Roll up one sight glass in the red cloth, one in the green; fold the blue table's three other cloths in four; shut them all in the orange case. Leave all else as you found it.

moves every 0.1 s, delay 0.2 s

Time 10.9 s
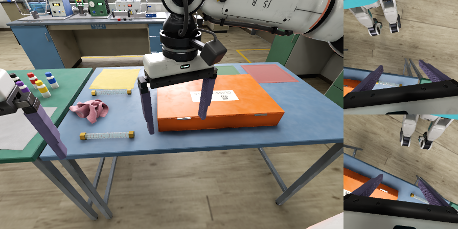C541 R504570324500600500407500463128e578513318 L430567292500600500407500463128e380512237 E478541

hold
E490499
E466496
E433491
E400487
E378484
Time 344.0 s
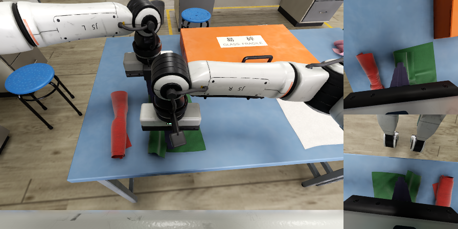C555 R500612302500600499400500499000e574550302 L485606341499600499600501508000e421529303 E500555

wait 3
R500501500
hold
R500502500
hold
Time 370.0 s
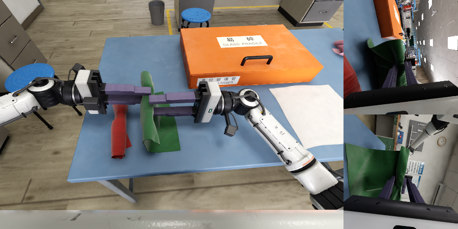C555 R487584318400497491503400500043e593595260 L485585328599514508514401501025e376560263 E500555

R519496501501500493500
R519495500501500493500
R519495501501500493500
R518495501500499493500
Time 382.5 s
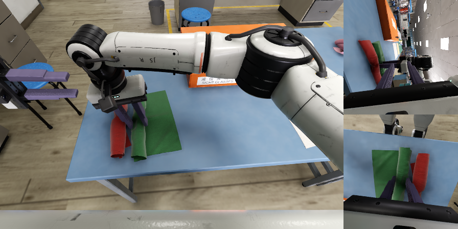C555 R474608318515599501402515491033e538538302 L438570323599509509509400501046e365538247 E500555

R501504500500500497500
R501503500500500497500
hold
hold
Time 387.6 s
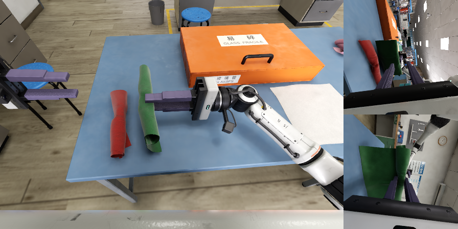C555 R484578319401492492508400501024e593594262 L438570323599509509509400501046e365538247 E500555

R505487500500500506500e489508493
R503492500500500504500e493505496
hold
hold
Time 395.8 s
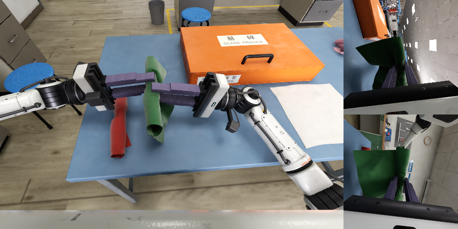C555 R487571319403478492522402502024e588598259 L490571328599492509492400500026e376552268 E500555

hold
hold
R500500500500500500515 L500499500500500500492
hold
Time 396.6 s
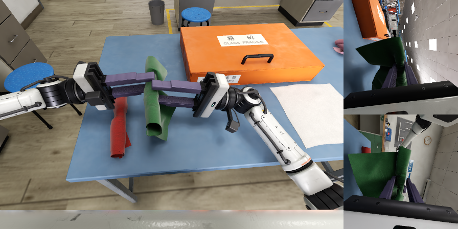C555 R487571319403478492522402502039e588598259 L490571328599491508491400499026e377552269 E500555

hold
hold
R502500500
R503500500500500498500e499501498
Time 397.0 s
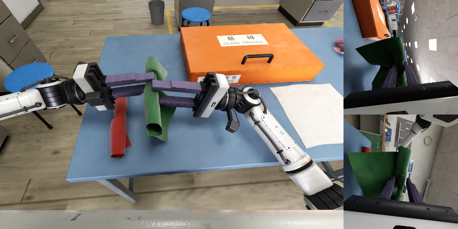C555 R487571319403478492522402502039e588598259 L490571328599491508491400499026e377552269 E500555

R506500500501500497500
R508500500501500496503
R511500501501500494500
R513500501500500493500
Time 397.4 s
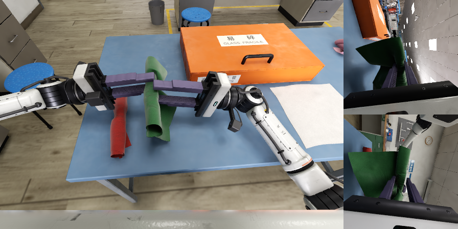C555 R489571319402481492519402501039e588598259 L490571328599491508491400499026e377552269 E500555

R514500501500500492500
R515499501501500492500
R516499501501500493500
R518498501501500493500
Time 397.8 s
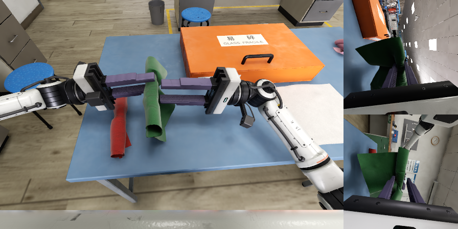C555 R494571319401491492509400501042e595594260 L490571328599491508491400499026e377552269 E500555

R519496501501500493500
R520496500501499492500
R520496500500499492500
R520495501500500493500
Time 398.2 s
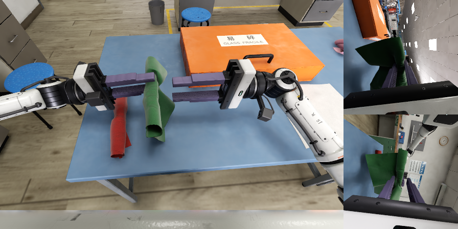C555 R502570320400502492498400499042e602589261 L490571328599491508491400499026e377552269 E500555

R518496501501500494500
R515497500501500495500
R510498500500500496500
R506498500500500497500
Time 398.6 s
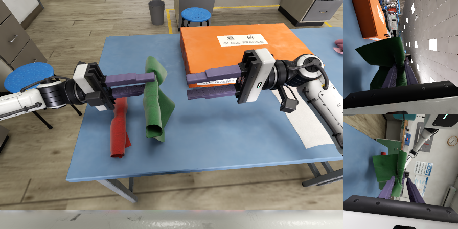C555 R511568320401514492486401498042e610582261 L490571328599491508491400499026e377552269 E500555

R503499500
hold
hold
hold
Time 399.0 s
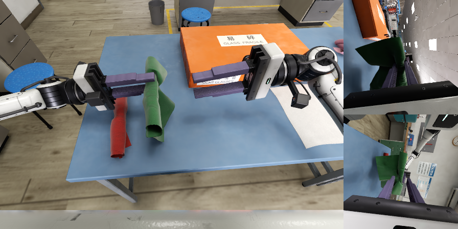C555 R513568320402518492483402498042e611580262 L490571328599491508491400499026e377552269 E500555

hold
L500500500499500501500
R502501500500500499500 L501501501499500504500
R504501499500500497500 L501501501499500508500
R506501499501500496500 L501502500499500511500
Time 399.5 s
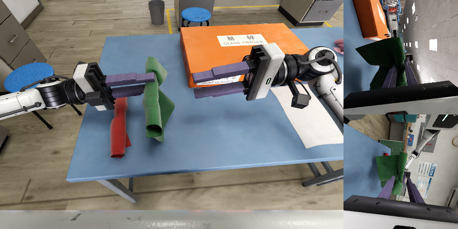C555 R514568320402517492483402498042e611580262 L490571328599493508493400500026e377552269 E500555

R507501499501500496500 L502503500499500514500
R509501499500500496500 L502504500499500516500
R509501499500500495500 L501504500498500517500
R509501499501500495500 L500504500498500518500
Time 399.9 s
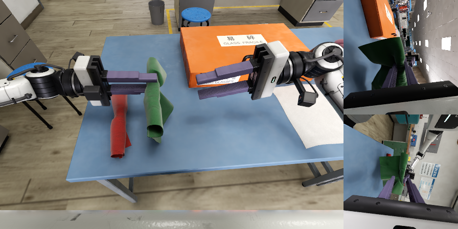C555 R516569320403523492477403498042e613578262 L491573328599511508511401501026e375545269 E500555

R509501499501499495500e503497500 L500504501499500518500e504464509
R509501499500500495500e507491501 L501503500499500517500e507462510
R508501499500500494500 L500503500498500517500
R508501498500500494500 L500503500498500517500
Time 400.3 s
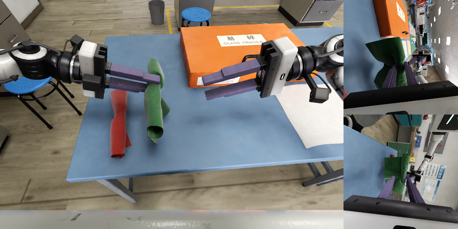C555 R520569319405530492470405497042e615575262 L491574328593537508537407503026e376531272 E500555

R508503498500500495500 L500503501498499517500
R507503499501500495500 L500504501498500518500
R506503498501500495500 L501504500499500518500
R506504497500500494500 L501504500499500517500
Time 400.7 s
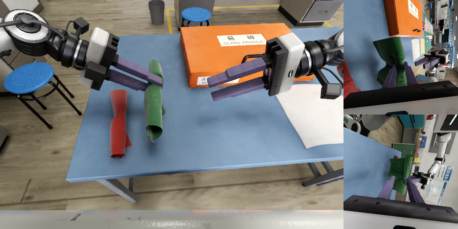C555 R524570319408539492461408497042e619570262 L491576328578562506562422506025e384511278 E500555

R506504497500500494500 L500504500498500517500e528469509
R505503498501500494500 L500504500498500517500e529474510
R505503498501499495500 L500504500498500517500e529479510
R505504498500499495500 L500503500499500517500e530482510
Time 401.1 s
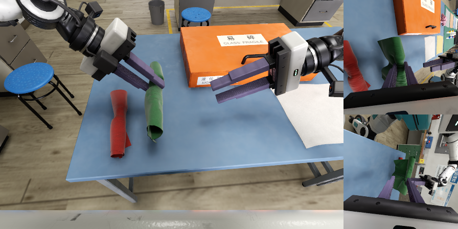C555 R526571318412546493454411496042e620568262 L491578328562579505578438507025e393499281 E500555

R505504498500500494500 L500503500499500518500
R505503497501500494500 L500502500499500517500
R505504497501500494500 L500503499498500517500
R505504498500500495500 L500504500498500517500e537491508
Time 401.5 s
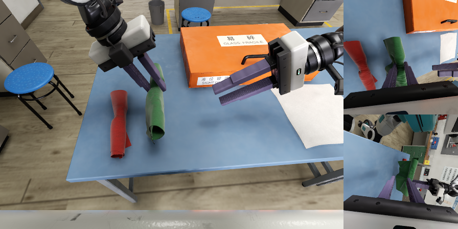C555 R528573317416554492447416495042e621566262 L491580328539592503592461508025e407491285 E500555

R504504498500500495500 L501505500499500517500e535498510
R503504498501500495500 L501505500499500517500e536499509
R503504499501500495500 L500505500498500517500
R504504499500500495500 L501505500498500517500
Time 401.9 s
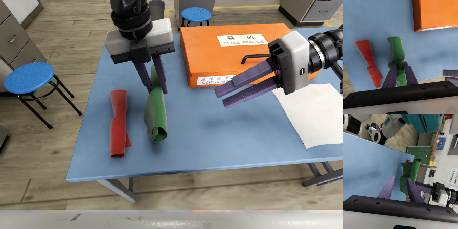C555 R530575316420560493440420495042e622564263 L491582328514599501599486509025e423486288 E500555

R504505499500500494500 L501505500499500517500
R504504498501500495500 L500505499499500517500e538508505
R503503498501500496500 L500504499499500515500e530514507
R503503499500500496500 L501503500499500512500
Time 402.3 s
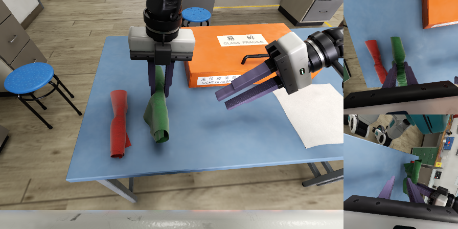C555 R532577315426567493434425494042e622562264 L491584328488599499599513509025e441486291 E500555

R501502499500500497500 L501501500499501509500
R500501499 L500500500499500506500e511508504
R500501500500500499500
hold
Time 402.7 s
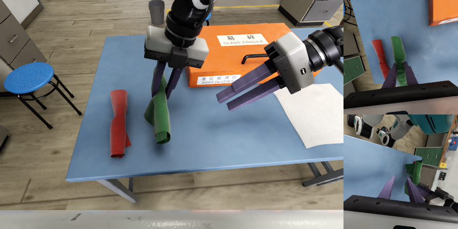C555 R533577315429570494430429494042e622561264 L492585328471596497595529508025e452491293 E500555

R500500500
hold
hold
hold
hold
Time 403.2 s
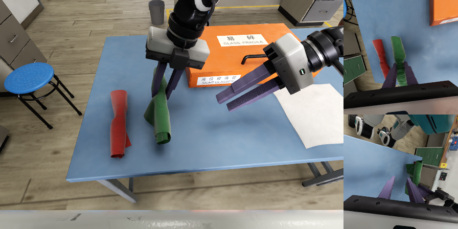C555 R533578315429571494430429494042e622561265 L492585328470595497595530509025e453493294 E500555

hold
L500502500
L500505500e498507504
L501510499500501501500e497512507
L501513500e499512507
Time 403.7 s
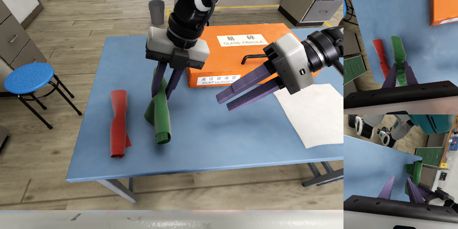C555 R533578315429571494430429494042e622561265 L492586328470595497595530509025e453493294 E500555

L500515500
L498516500
L495516499
L492513499
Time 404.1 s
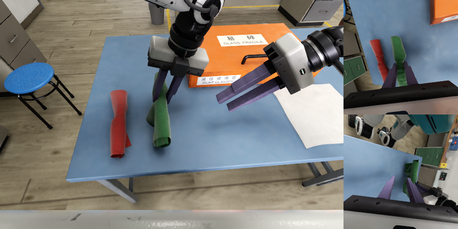C555 R533578315429571494430429494042e622561265 L492591328469595497595531508025e452497296 E500555

L490510499
L488509499
L488509499
L488508499
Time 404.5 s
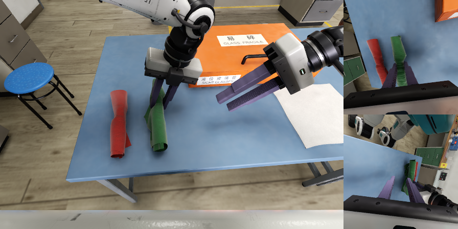C555 R533578315429571494430429494042e622561265 L488598328469595497595531508025e449499298 E500555

L488509499e490505503
L488509499e486509505
L489508498e488507504
L489508498e491503502
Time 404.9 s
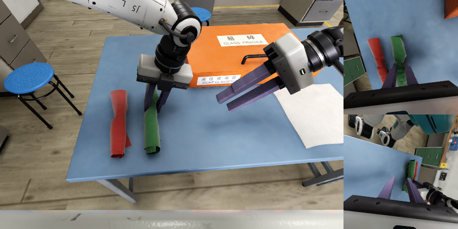C555 R533578315429571494430429494042e622561265 L483602327469595497595531508025e444501299 E500555

L489508499500500501500e493502501
L491507500e494503501
L492506500e493504502
L494504499e491505502
